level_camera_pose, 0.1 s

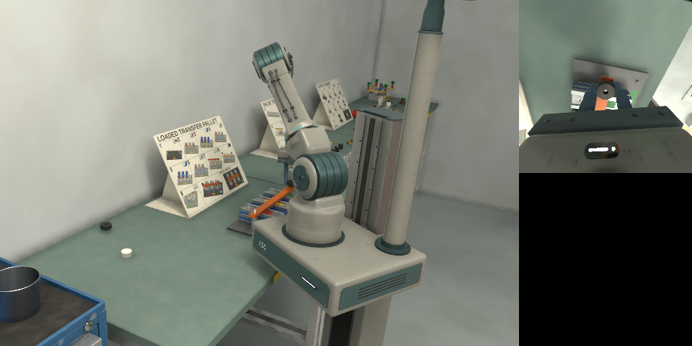R 158 596 1635, 0 100 0, 98 0 -19, 32. Base. Camera 691, 2 33 94, 100 -7 0
R539649659500600500598500481032 B500500500

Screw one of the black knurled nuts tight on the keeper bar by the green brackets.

R539649659501600499575499434000
